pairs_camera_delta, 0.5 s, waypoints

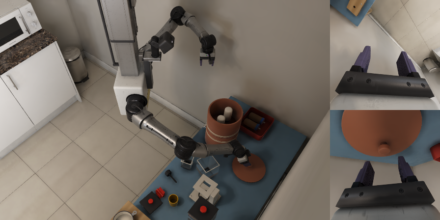R 511 311 1791, 55 51 66, -1 -78 62, 58. L 277 -313 1895, 5 63 78, -99 -4 10, 64. Base. Camera 2432, -5 -62 -78

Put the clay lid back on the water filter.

R: position x=+40 y=+38 z=+47 rotation rx=+0.0 ry=+0.0 rz=+0.1 | L: position x=+0 y=+0 z=+0 | base forward=+0 left=+0 turn_left=+0.0
